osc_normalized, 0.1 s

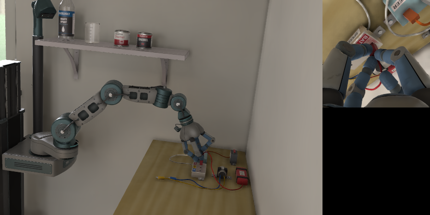R 798 -35 67, 47 0 -88, 88 0 47, 24, tips 0 -23 160, 9 0 158, 0 21 124, -10 0 159. Base. Camera 802 -1598 678, -12 96 -25, 99 15 9

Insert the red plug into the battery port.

[0.000, 0.002, 0.002, 0.000, 0.000, 0.000, 0.69, 0.000, 0.000, 0.000, 0.012, 0.000, -0.001, 0.000, 0.000, 0.000, -0.007, 0.000, -0.001, 0.000, 0.000, 0.000]
